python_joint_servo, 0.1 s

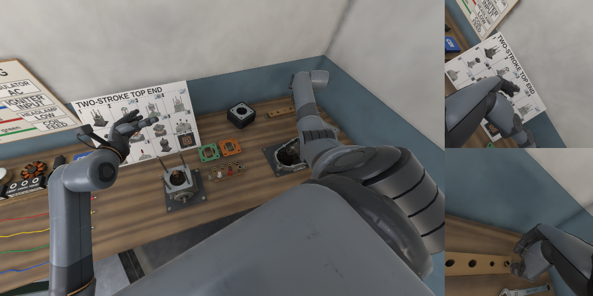R joints 25 36 30 50 13 -55 5, 539 -705 75, -1 0 -100, 77 -64 -1, 20, tips 16 28 123, 25 65 125, 6 65 125, -13 40 67. L joints 2 16 -12 119 -147 47 -88, 549 0 295, 37 -92 -10, -83 -38 40, 96, tips 17 13 122, 29 -106 123, 6 -107 125, -18 -107 121. Torso joints 716. Base. Camera 112 -34 678, 48 -27 -83, -48 -88 0
right.servo_j([0.435, 0.620, 0.531, 0.881, 0.222, -0.952, 0.081])
right.gripper.move(0.020)
right.move_thumb(0.016, 0.028, 0.123)
right.move_index(0.025, 0.065, 0.125)
right.move_middle(0.006, 0.065, 0.125)
right.move_ring(-0.013, 0.040, 0.067)
left.servo_j([0.040, 0.276, -0.212, 2.078, -2.568, 0.818, -1.544])
left.gripper.move(0.096)
left.move_thumb(0.017, 0.013, 0.122)
left.move_index(0.029, -0.106, 0.123)
left.move_middle(0.006, -0.107, 0.125)
left.move_ring(-0.018, -0.107, 0.121)
torso.move(0.716)
base.move(0.000, 0.000, 0.000)

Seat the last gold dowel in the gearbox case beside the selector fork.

right.servo_j([0.436, 0.619, 0.529, 0.873, 0.222, -0.944, 0.081])
right.move_thumb(0.017, 0.028, 0.123)
right.move_index(0.025, 0.066, 0.125)
right.move_middle(0.006, 0.065, 0.124)
